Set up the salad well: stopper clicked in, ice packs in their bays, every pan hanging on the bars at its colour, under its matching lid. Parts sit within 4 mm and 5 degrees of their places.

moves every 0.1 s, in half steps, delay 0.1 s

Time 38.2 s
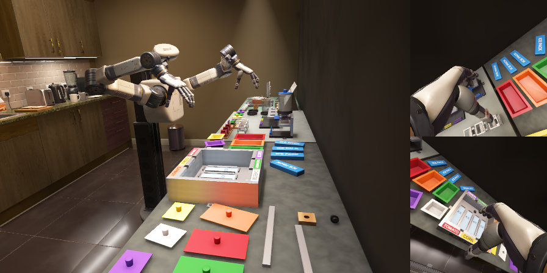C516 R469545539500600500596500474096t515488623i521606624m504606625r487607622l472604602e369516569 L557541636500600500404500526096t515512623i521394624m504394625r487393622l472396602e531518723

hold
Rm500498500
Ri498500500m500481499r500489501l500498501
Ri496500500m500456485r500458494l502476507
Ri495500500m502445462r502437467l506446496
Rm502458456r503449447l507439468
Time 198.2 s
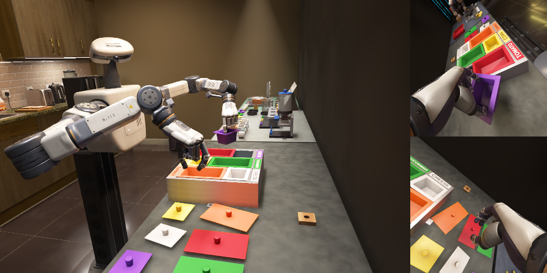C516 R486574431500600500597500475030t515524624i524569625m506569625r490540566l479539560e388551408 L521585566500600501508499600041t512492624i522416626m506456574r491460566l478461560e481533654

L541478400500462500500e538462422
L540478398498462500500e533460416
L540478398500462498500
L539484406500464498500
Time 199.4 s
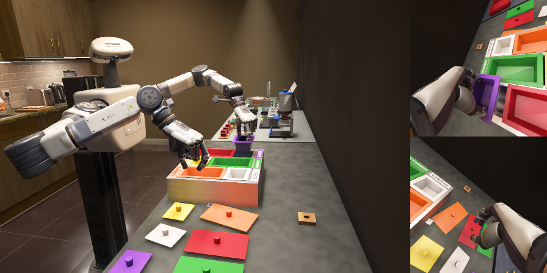C516 R486574431500600500597500475030t515524624i524569625m506569625r490540566l479539560e388551408 L537585527500600501455499589041t512492624i522416626m506456574r491460566l478461560e493520622

L504510500
L504524500502498500500
L502544500
L502558500
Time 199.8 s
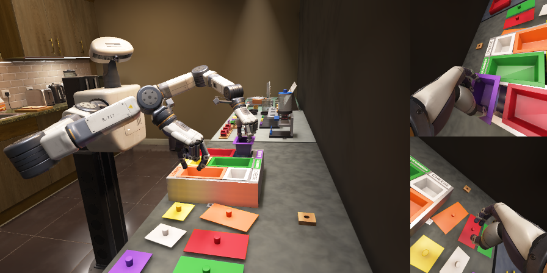C516 R486574431500600500597500475030t515524624i524569625m506569625r490540566l479539560e388551408 L538587527499600501454499589041t512492624i522416626m506456574r491460566l478461560e494521621

L500564500e508522492
L500554500e506516492
L500536500
L500518500500500500500
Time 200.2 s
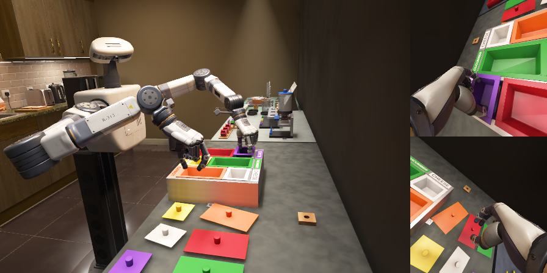C516 R486574431500600500597500475030t515524624i524569625m506569625r490540566l479539560e388551408 L538598527499600502454498589041t512492624i522416626m506456574r491460566l478461560e496526619

hold
hold
hold
Lt499494500i499511499
Lt499493500
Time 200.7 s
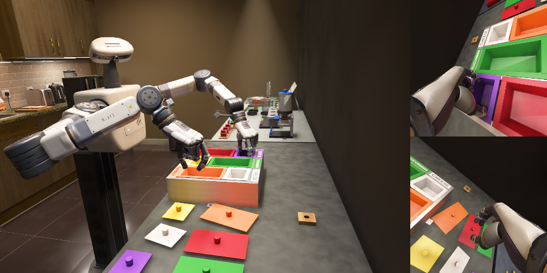C516 R486574431500600500597500475030t515524624i524569625m506569625r490540566l479539560e388551408 L538602527499600501454498589041t512492624i522416626m506456574r491460566l478461560e496527619

Lt500493500
Lt500496500i500505500
L500500500
hold
hold
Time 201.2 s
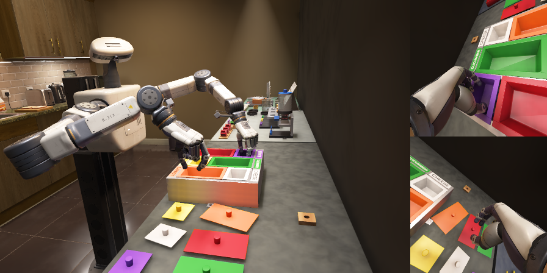C516 R486574431500600500597500475030t515524624i524569625m506569625r490540566l479539560e388551408 L538602527499600502454498589029t511486624i521428625m506456574r491460566l478461560e496527619

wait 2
R507516490500496500500 L499478510500496500500
R515536477500492500500 L498456528500492500500
R524562461500488500500 L497452562500482500500
R529578452500484500500 L495462590500472500500e464458574
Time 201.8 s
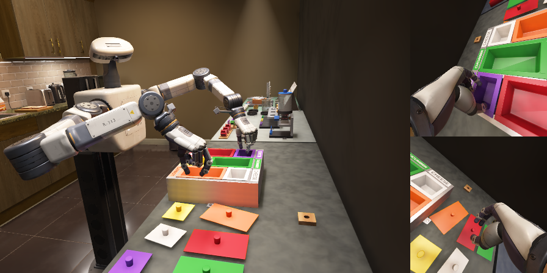C516 R488579428500600500598500479030t515524624i524569625m506569625r490540566l479539560e388552408 L538596531499600502451498587029t511486624i521428625m506456574r491460566l478461560e495524622

R533586448500484500500 L494466606500468500500
R535586446500484500500 L492468609500466500500e453490595
R535590444500482500500 L494468608500466500500
R535588446498482500500 L494468608500466500500e447516593
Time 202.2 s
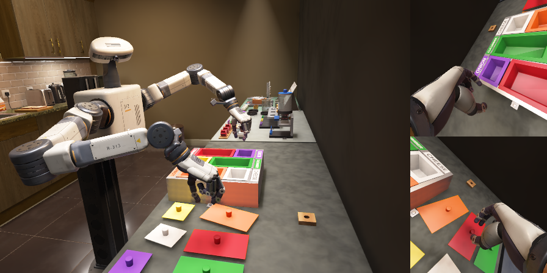C516 R495597416500600501600501491030t515524624i524569625m506569625r490540566l479539560e389556408 L536589553499600501431499573029t511486624i521428625m506456574r491460566l478461560e486518640

R528578458498486498500 L494468608500468500500e445524585
R519564473500492498500 L494468608500468500500
R507538486500496500500 L494466608500466500500
L492466609500466500500
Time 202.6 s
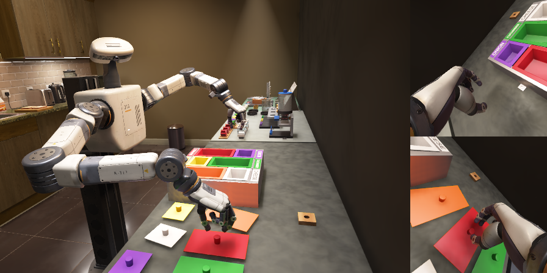C516 R500611409500600501600500499030t515524624i524569625m506569625r490540566l479539560e394562409 L535583573500600500418500557029t511486624i521428625m506456574r491460566l478461560e473523659

L492468609502468500500
L494468604502468500500
R500500500 L497474586502474500500e452520537
L497482560500482500500
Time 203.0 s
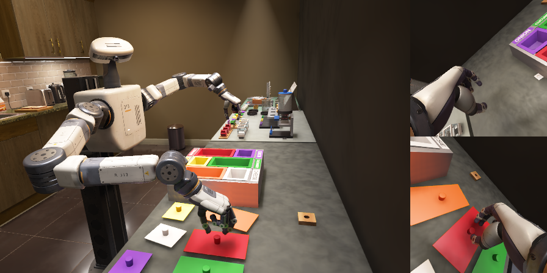C516 R500612408500600500600500500030t515524624i524569625m506569625r490540566l479539560e394563410 L533575599500600500405500532029t511486624i521428625m506456574r491460566l478461560e460529672

L500490532500490500500
hold
hold
hold
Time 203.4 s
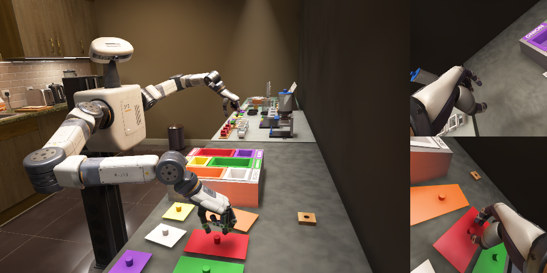C516 R500613408500600500600500500030t515524624i524569625m506569625r490540566l479539560e394562410 L533573605500600499404501526029t511486624i521428625m506456574r491460566l478461560e455531675

hold
R500518500t500505500i500496500m500495500
R502534502500500498500
R502536502t500505500i500495500m500495500
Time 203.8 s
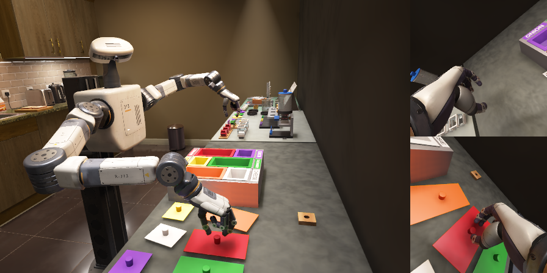C516 R500615408500600500600500500025t515526624i524567625m506567625r490540566l479539560e394563410 L532573605500600500404500526029t511486624i521428625m506456574r491460566l478461560e455531675

R500524500t500505500i500495500m500495500
R500512500t500502500i500495500m500495500
R500504500t500499500i500495500m500495500
Ri500495500m500494500
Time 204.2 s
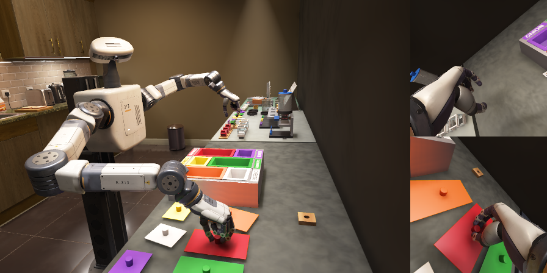C516 R501619408500600500600500500015t515531625i524561625m506561626r490540566l479539560e394564410 L533573604500600500404500526029t511486624i521428625m506456574r491460566l478461560e455531675

Rt500498500i500495500m500500499
Ri500495500
Rt500503499i500499499m500498499
Rt501508498i499498499m500495499r500500499l500500499
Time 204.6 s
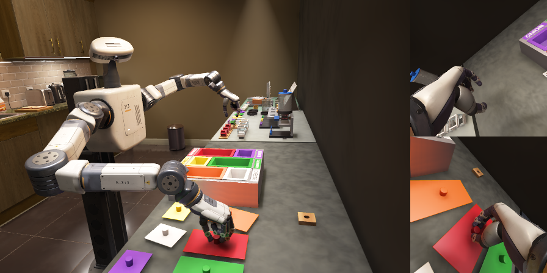C516 R501619408500600500600500500016t515528625i524557626m506559625r490540566l479539560e394564410 L533574604500600500404500526029t511486624i521428625m506456574r491460566l478461560e455531675

Rt501510498r500500497l501500497
Rt501507498
R500486500t500508499i499496499m499496499r500500497
R500462500t500508498r500500497l500500497
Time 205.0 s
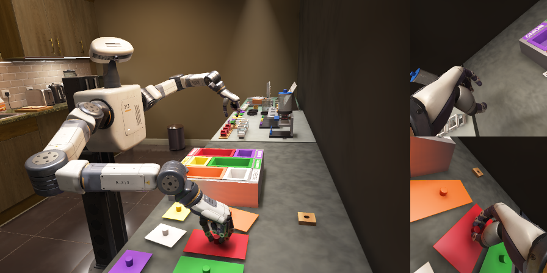C516 R500619408500600500600500500013t515530624i524558626m507557625r490540563l479539557e394564410 L533574604500600500404500526029t511486624i521428625m506456574r491460566l478461560e455531675

R500434504m500495498
R501414510r500500497
R501410520t501509498i499495498r500500497l501501498
R502420534t501511497m499494497l501501498
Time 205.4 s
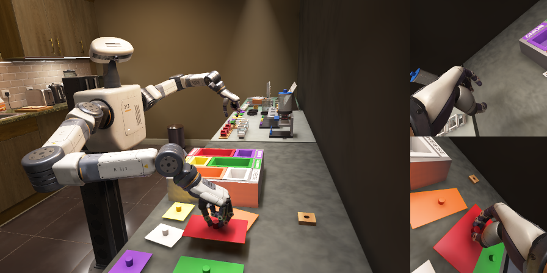C516 R501605410501600500600499500013t515530624i524557626m507557625r490540560l479539554e394561409 L533573604500600500404500526029t511486624i521428625m506456574r491460566l478461560e455531675

R503436550t501512497i499495498r500501498e508482498
R504454566l500501498e512488499
R504468580r499501499e516494501
R505482596r499501499
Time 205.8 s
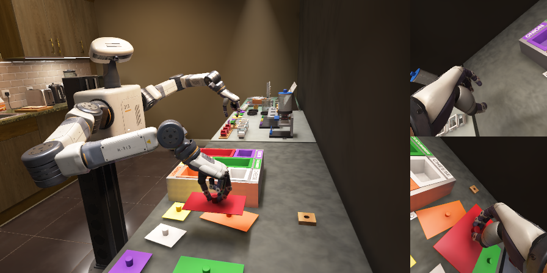C516 R501593421501600500600499500012t515530624i524557625m506557625r491541557l479540552e396558409 L533573604500600500404500526029t511486624i521428625m506456574r491460566l478461560e455531675

R506490604
R506496610r500501499l499501499
R506498612
R504500614
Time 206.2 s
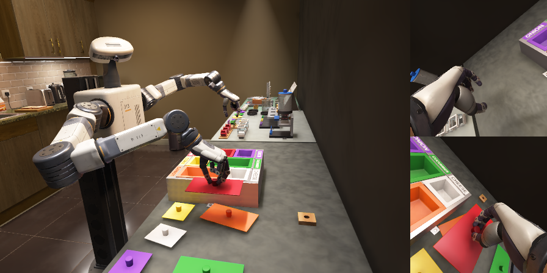C516 R502591443501600500600499500012t515530624i524557625m506557625r490542556l478541551e402559410 L533574604500600500404500526029t511486624i521428625m506456574r491460566l478461560e455531675

R504498612500502500500
R506498612e567512522
R506498610e572510528
R506498610e576514536
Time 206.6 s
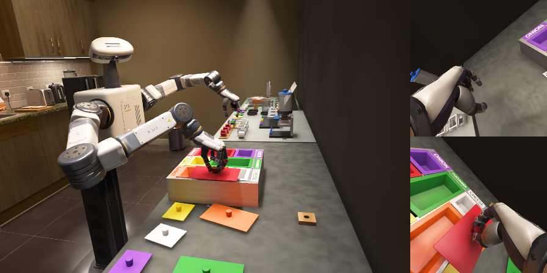C516 R503591467501600500600499499012t515530624i524557625m506557625r490542556l478542551e414563414 L533574604500600500404500526029t511486624i521428625m506456574r491460566l478461560e455531675

R504498614e580510542
R504498612502500502500e583510550
R506498612e583510558
R506498612
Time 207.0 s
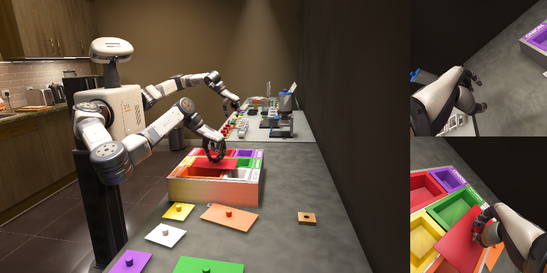C516 R504590490500600501600500499012t515530624i524557625m506557625r490542556l478542551e431565423 L533574604500600500404500526029t511486624i521428625m506456574r491460566l478461560e455531675

R506498612
R504498612
R504498612
R504498612
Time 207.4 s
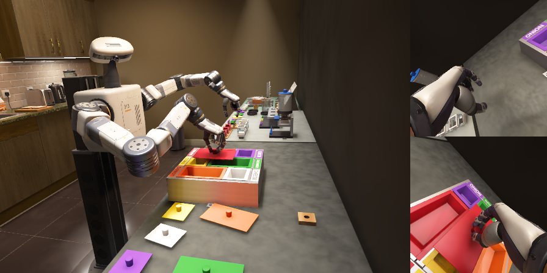C516 R504590514500600501600500499012t515530624i524557625m506557625r490542556l478542551e447567438 L533574604500600500404500526029t511486624i521428625m506456574r491460566l478461560e455531675

R504504604e557498583
R505516588500502498500e542500572
R503518560
R502510528
